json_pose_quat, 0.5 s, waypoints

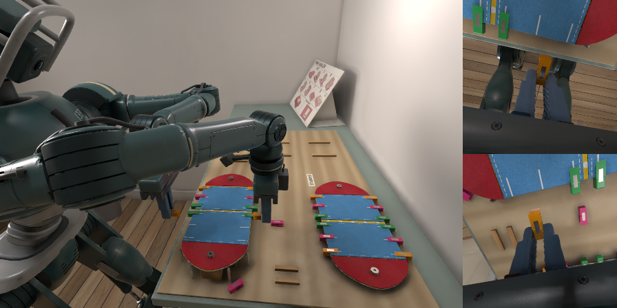R 539 25 103, 0 0 -100, -1 100 0, 11. L 304 22 103, 0 0 -100, 1 -100 0, 11. Base. Camera 553 -434 494, -16 88 -45, 99 15 -7
{"right": {"position": [0.539, 0.025, 0.103], "rotation": [0.000, -0.004, 1.000, 0.001], "gripper": 0.011}, "left": {"position": [0.304, 0.022, 0.103], "rotation": [0.000, 1.000, 0.005, 0.001], "gripper": 0.011}, "base": [0.000, 0.000, 0.000]}

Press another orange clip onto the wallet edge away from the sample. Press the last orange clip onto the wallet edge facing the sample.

{"right": {"position": [0.530, -0.002, 0.054], "rotation": [-0.001, -0.004, 1.000, 0.002], "gripper": 0.000}, "left": {"position": [0.313, -0.004, 0.053], "gripper": 0.000}}
